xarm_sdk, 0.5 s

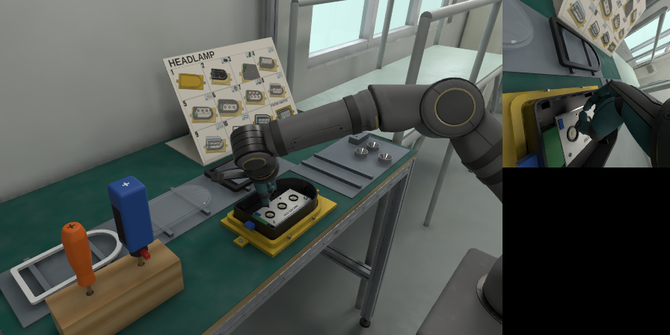R 536 138 31, -15 -9 -98, 53 -85 0, 0, tips 15 29 91, 16 47 91, 6 38 54. Base. Camera 114 643 507, 59 -63 -51, -73 -69 1
arm.set_servo_cartesian([535.5, 137.5, 30.5, -179.9, 10.0, 31.8])
arm.set_gripper_position(0)
arm.move_thumb(14.8, 29.5, 90.6)
arm.move_index(15.6, 46.6, 91.3)
arm.move_middle(5.8, 37.5, 54.2)
base.move(0.0, 0.0, 0.0)

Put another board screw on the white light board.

arm.set_servo_cartesian([534.5, 135.6, 23.1, -179.9, 10.0, 31.8])
arm.set_gripper_position(5)
arm.move_thumb(15.6, 33.4, 88.3)
arm.move_index(16.2, 43.0, 89.5)
arm.move_middle(5.8, 37.6, 54.1)
base.move(0.0, 0.1, 0.0)
